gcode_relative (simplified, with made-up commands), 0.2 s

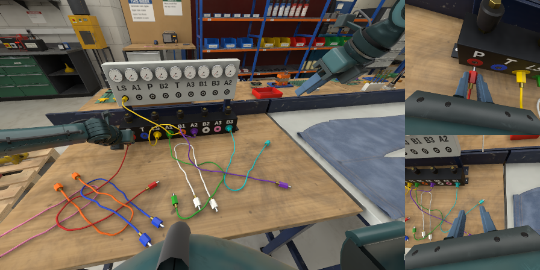R 459 -372 301, 51 13 -85, 25 -97 1, 32. L 608 249 43, 64 -1 -77, 0 -100 1, 18. Base. Camera 114 -13 450, 77 -11 -63, -15 -99 0

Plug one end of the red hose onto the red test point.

T2 G91 G1 X0.0 Y0.0 Z0.0 A0.0 B0.0 C0.2 S0.0
